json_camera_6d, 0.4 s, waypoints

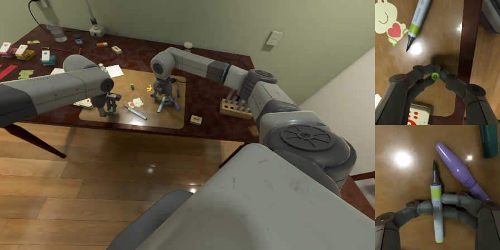R -134 -121 753, -14 54 83, 97 25 0, 10, tips 0 -15 128, 12 13 129, -12 13 129. L -359 -63 638, -14 46 88, -11 88 -47, 6, tips 0 11 146, 12 -13 147, -12 -11 146. Camera 583, 14 -53 -84
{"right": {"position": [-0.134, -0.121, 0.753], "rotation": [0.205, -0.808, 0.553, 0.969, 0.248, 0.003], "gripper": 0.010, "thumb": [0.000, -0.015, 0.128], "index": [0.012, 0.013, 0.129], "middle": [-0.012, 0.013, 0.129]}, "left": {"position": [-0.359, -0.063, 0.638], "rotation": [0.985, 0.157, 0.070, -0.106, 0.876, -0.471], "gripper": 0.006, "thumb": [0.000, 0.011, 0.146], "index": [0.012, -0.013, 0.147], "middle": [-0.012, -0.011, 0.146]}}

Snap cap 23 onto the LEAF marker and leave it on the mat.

{"right": {"position": [-0.135, -0.134, 0.728], "rotation": [0.159, -0.836, 0.526, 0.971, 0.228, 0.068], "gripper": 0.000, "thumb": [0.000, -0.007, 0.125], "index": [0.012, 0.006, 0.127], "middle": [-0.012, 0.006, 0.127]}, "left": {"position": [-0.356, -0.075, 0.620], "rotation": [0.987, 0.142, 0.078, -0.089, 0.877, -0.472], "gripper": 0.000, "thumb": [0.000, 0.004, 0.143], "index": [0.012, -0.008, 0.145], "middle": [-0.012, -0.008, 0.145]}}
